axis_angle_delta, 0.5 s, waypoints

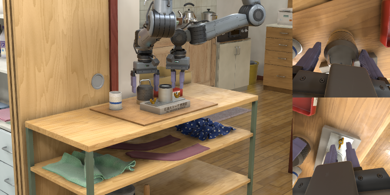R 158 14 96, 0 0 -100, -88 -48 0, 24. L 282 87 72, 0 0 -100, -45 -89 0, 92. Base. Camera -1145 1604 547, 66 -71 -24, -73 -68 0

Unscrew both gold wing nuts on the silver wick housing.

right position: 0.0 0.0 0.0; rotation: 0.00 0.00 -1.00 2.9
left position: -0.6 1.6 6.7; rotation: -0.04 -0.03 -1.00 5.2; gripper: 5.2
base: 0.0 0.0 0.0
